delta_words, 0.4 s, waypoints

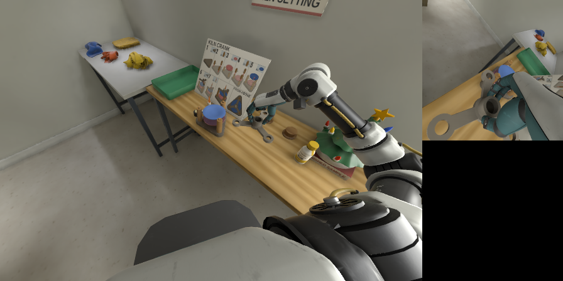R 192 408 421, 0 100 1, -91 0 41, 33, tips 15 24 124, 24 73 125, 6 72 125, -10 43 56, -22 42 51. Base. Camera 615, 0 79 61, 100 1 0

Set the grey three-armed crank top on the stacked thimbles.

R left 3 away 4 tipaway 0 close 15t501513497i499493499m500493498r500500500l501499501 B576513535
